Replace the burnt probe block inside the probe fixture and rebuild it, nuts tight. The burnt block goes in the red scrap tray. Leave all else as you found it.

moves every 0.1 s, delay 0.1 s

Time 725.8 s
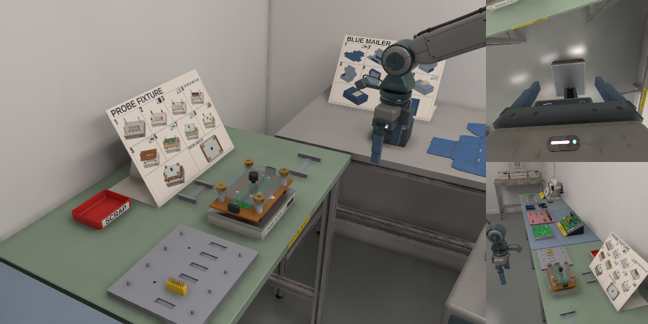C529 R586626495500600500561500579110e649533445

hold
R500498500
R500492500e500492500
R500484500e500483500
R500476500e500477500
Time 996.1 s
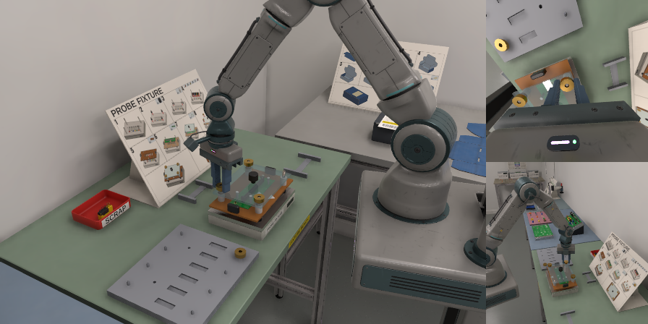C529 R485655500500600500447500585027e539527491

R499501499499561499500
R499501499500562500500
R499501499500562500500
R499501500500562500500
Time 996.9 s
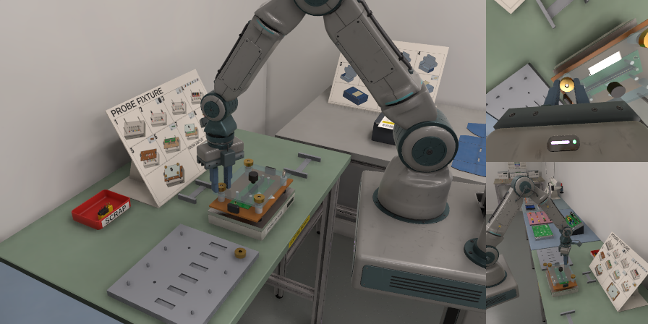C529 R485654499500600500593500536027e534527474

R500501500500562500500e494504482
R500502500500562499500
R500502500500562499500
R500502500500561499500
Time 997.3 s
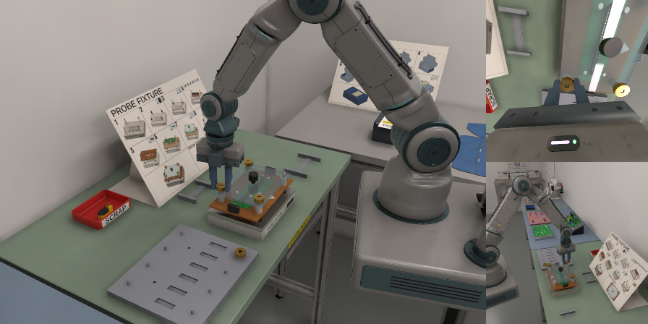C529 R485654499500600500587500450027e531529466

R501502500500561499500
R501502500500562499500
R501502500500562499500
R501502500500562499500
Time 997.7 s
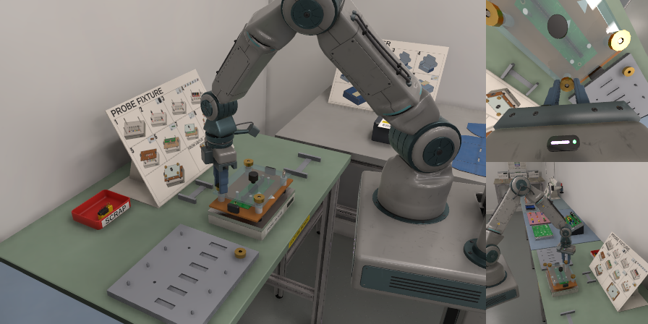C529 R485654499500600500528500404026e529531459

R501502500500561499500
R501502500500559499500
R501502500500547499500
R501502500500533499500
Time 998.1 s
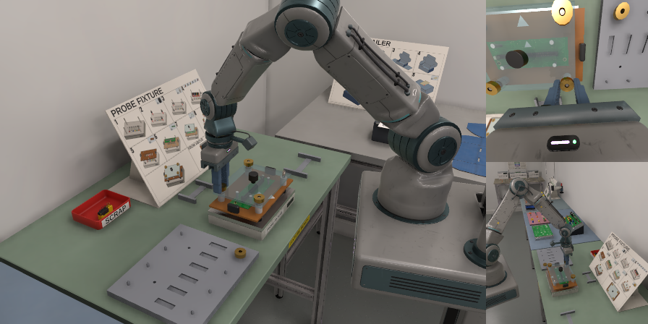C529 R485654499500600500442500419026e525537448

R501502500500518499500
hold
hold
R501502500500501500515
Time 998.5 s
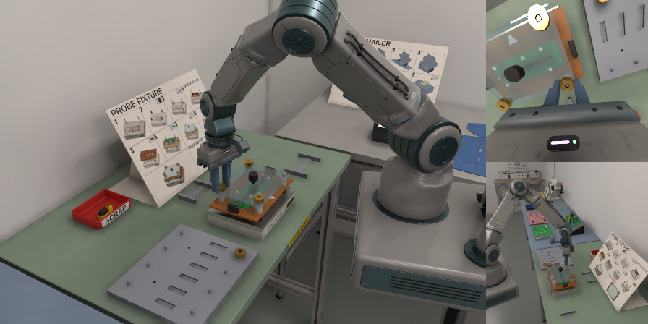C529 R485654499501600500431500428027e524538446

hold
hold
R501500500
R501499500500498500500
R500494500500487500500
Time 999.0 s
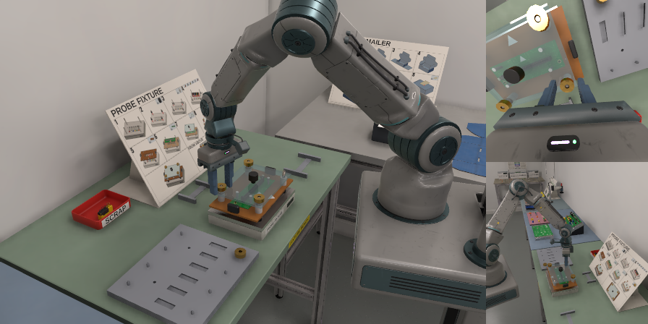C529 R485655499500600500430500429042e524538446

R500489500500473500500
R500484499500460500500
R501483497500451500500
R502487490500446500500
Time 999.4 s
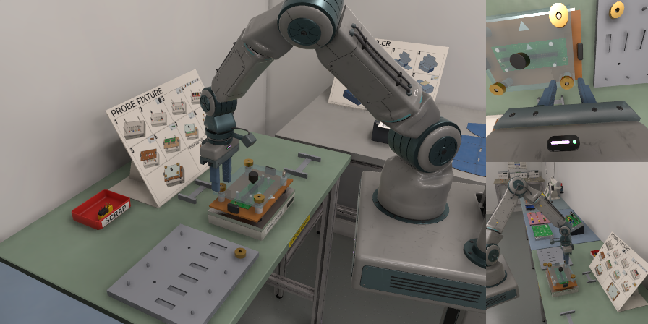C529 R485651499501600500458501409042e528534449

R506493481500445500500
R509498471500445500500
R511501464499446500500
R512505460499446499500
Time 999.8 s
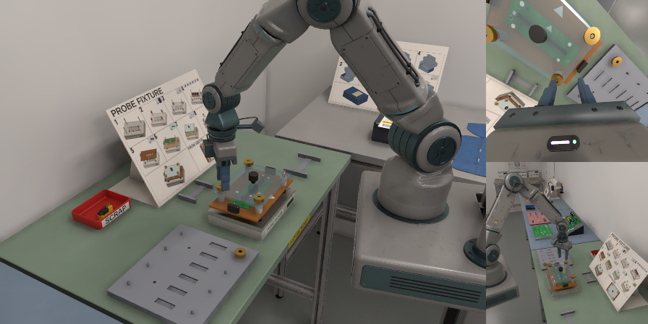C529 R488647490500600501543501410042e537525453

R512509459500446500500
R512514458500445500500
R512517459500446500500
R511520462500446500500
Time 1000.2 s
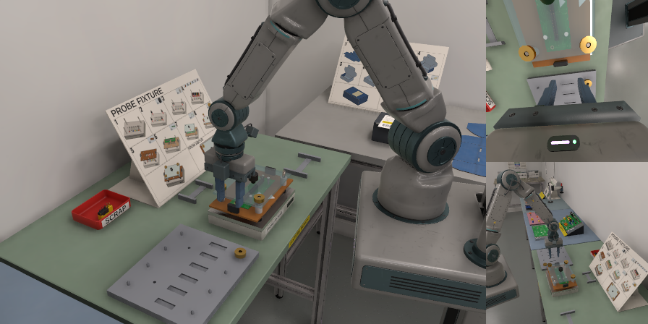C529 R492652473501600501594500466042e541523453

R510521465499446500500
R509523472499446500500
R506524481499447500500
R503522490500454500500
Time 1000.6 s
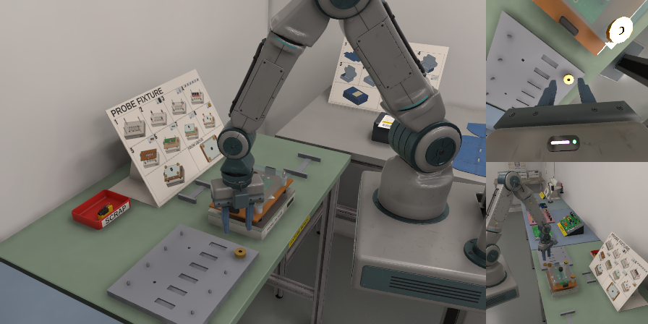C529 R496661460500600501591500542042e536526455

R501518496500465500500
R501512498500480500500
R500507500
R500503501
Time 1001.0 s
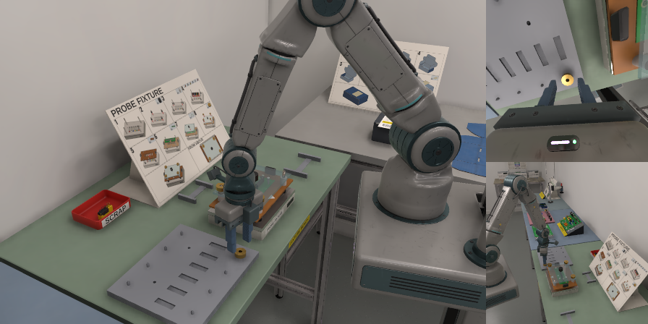C529 R497668458500600501565499576042e532529457

hold
hold
hold
R501506499
R501513499499500500500
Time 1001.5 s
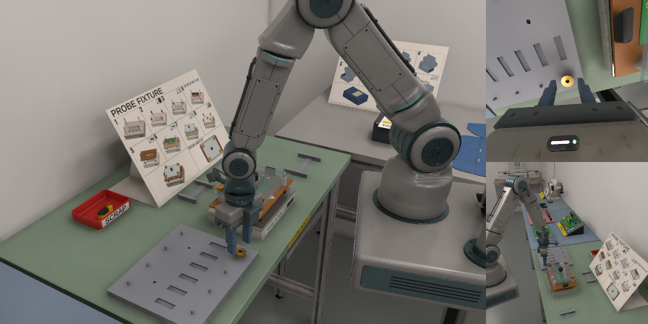C529 R497669458500600501565499576042e531529457

R501516499
R500513500
R501507500
R500502500
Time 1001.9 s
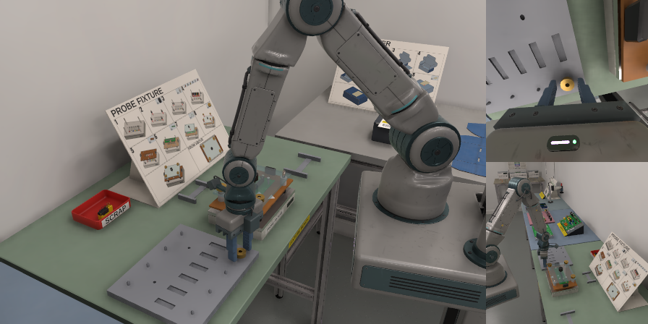C529 R497674458500600500565500576042e527533458

hold
R500500500500500500481
hold
hold
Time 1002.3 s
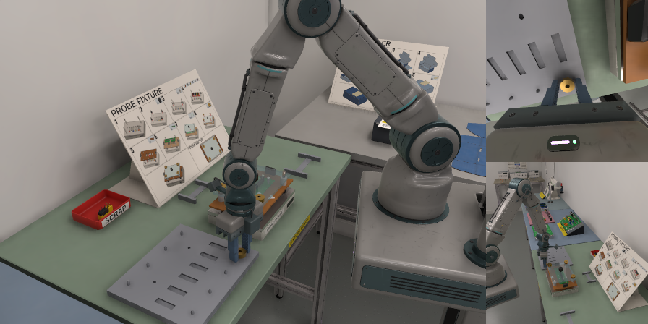C529 R497674458500600500565500576027e527533458

hold
hold
R500500500500500500494
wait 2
R500489500500487500500
R500476502500472500500
R504460509500459500500
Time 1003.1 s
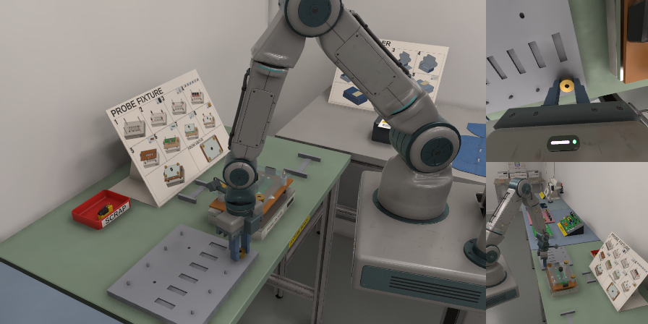C529 R497673458500600500561500580027e528532458

R508452517500451500500
R511451524500447500500
R513457526500446500500
R512471524501445500500
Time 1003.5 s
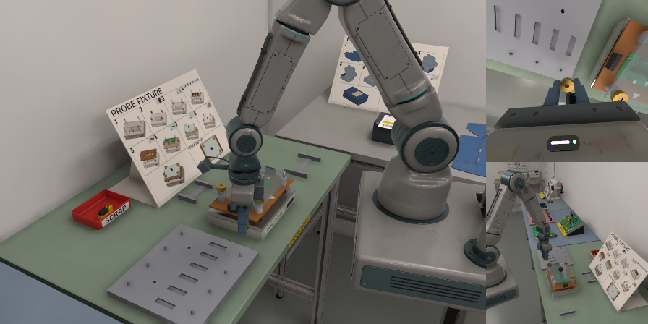C529 R500655464500600500499500600027e543520468

R510484522501445500500
R513493529500445500500
R519496540500446500500
R526497552500446500500
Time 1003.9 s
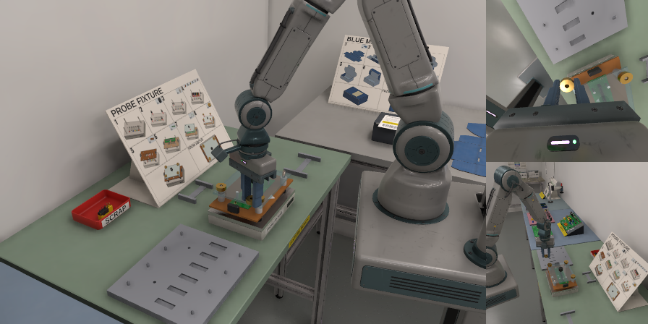C529 R505647474501600500429500570027e554516479

R529497558500445500500
R530497561500445500500
R529498561501445500500
R528498558501446500500
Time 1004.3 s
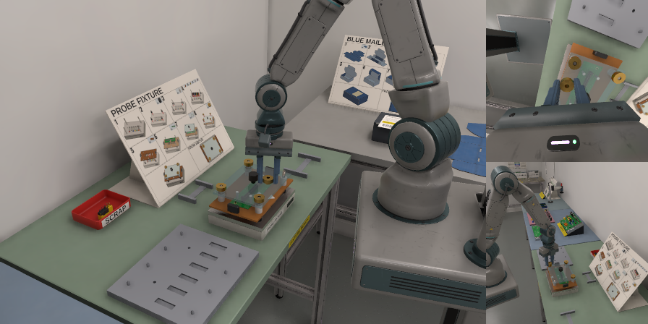C529 R518645500501600500400501490027e568515494

R524500550501447500500
R517507535501454500500
R510514520501464500500
R504514508500479500500
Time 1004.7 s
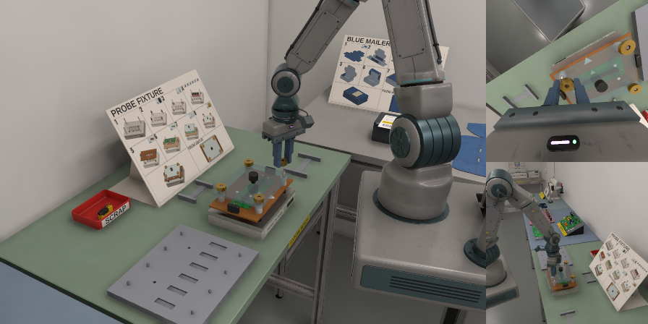C529 R527647517501600500430501429027e576517505

R501509502
R500504500500499500500
hold
hold
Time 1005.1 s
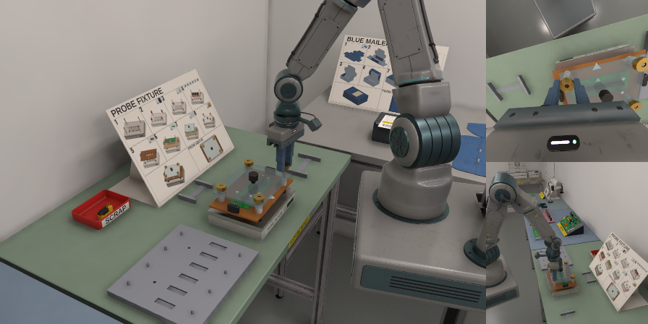C529 R528651519501600500439501421027e575519508

hold
R500504499
R500508499500499500500
R500511500
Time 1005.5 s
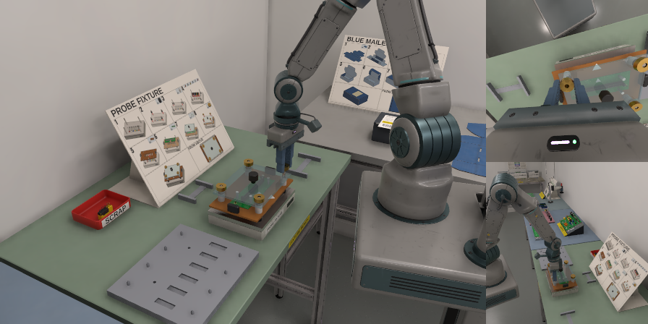C529 R527652519501600501440501420027e573520508

R500510500500504500500
R500506500500525500500
R500503500500548500500
R500503500500561500500
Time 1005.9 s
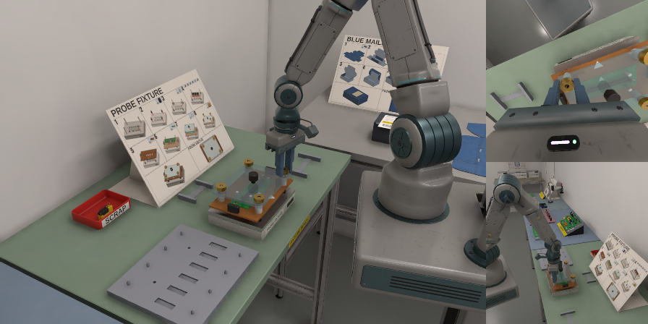C529 R528654519501600500417501444027e570520507

R500503500500564500500
R500503500500564500500
R500503500500563500500
R500503500500563500500
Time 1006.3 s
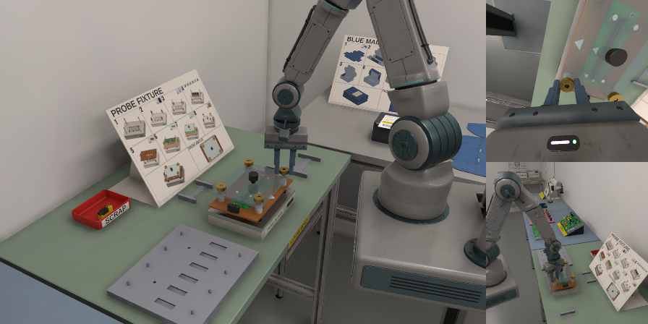C529 R527654519501600500404501530027e565518501

R500503500500564500500
R500503500500564500500
R501503500500564500500
R501503500500564500500
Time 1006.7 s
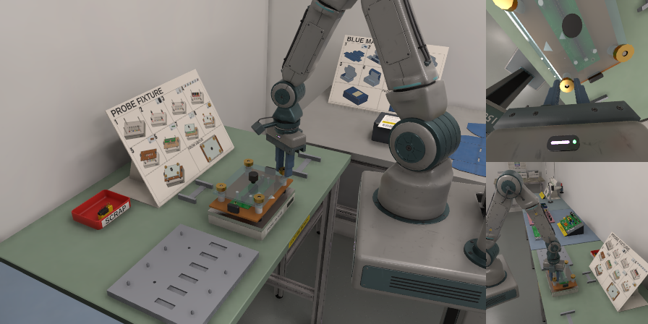C529 R527654519501600501453500588027e561518496

R501503499500564500500
R501503499500563500500
R501503499500563500500
R501503499500564500500
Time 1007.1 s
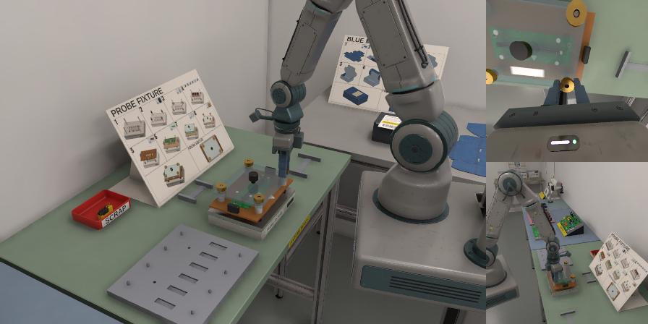C529 R527654519501600501550499587027e556518489

R501503499500564500500
R501503499500564500500
R501503499500564500500
R501503499500564500500
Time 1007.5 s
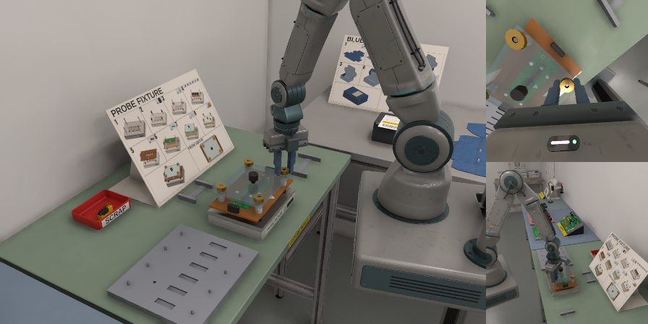C529 R527654519501600501599499515027e551518483

R501502499500563500500
R501502499500563500500
R501502499500564500500
R501502499500564500500
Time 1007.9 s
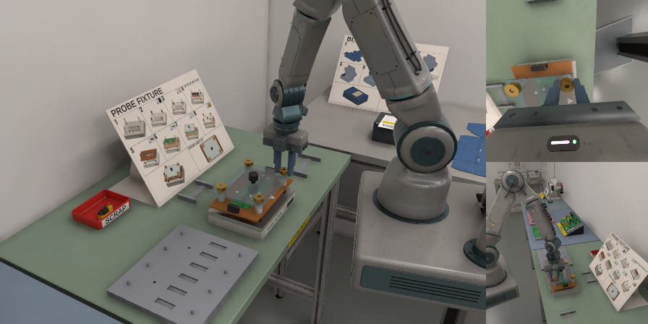C529 R527654519501600501573500432027e545520477

R501503499501564500500
R501503499501564500500
R501503499501564500500
R501502499500564500500
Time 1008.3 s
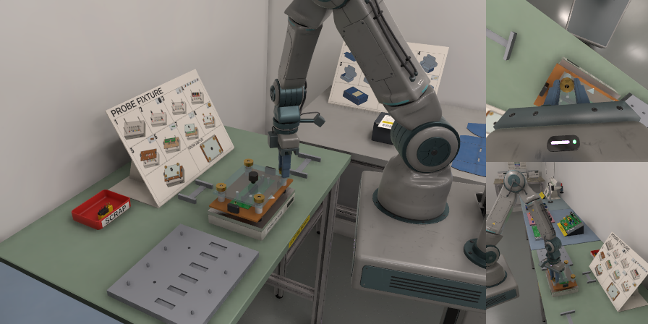C529 R527654519501600501492501400027e539523469

R501502500500561500500
R501502500501549500500
R501502500501533500500
R501502500500517500500
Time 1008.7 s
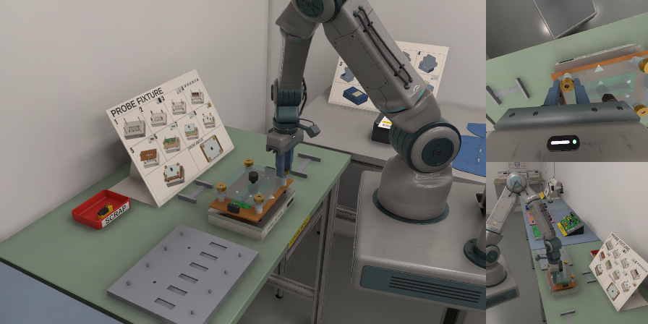C529 R527654519501600501431501428027e533527463

R501502500500507499500
hold
hold
R500500500500500500500
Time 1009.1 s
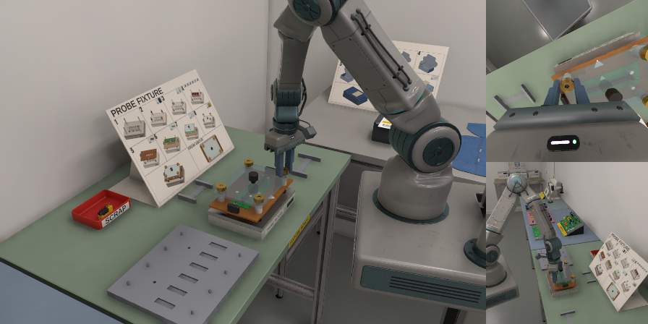C529 R527654519501600501427501432027e533528462

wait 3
R500500500500500500515
R500500500500500500507
hold
hold
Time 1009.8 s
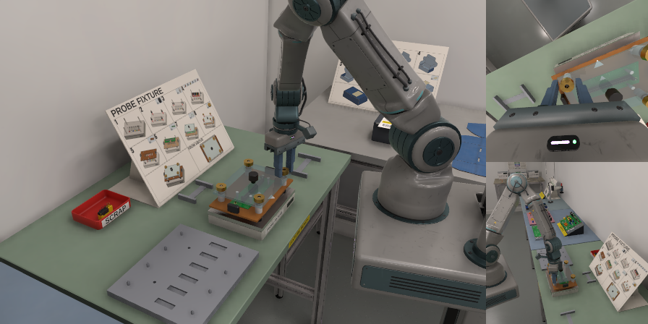C529 R527654519501600500427501432034e533528462

R500500500500498500500
R501501500500480500500
R501502500500456500500
R501501500499442500500
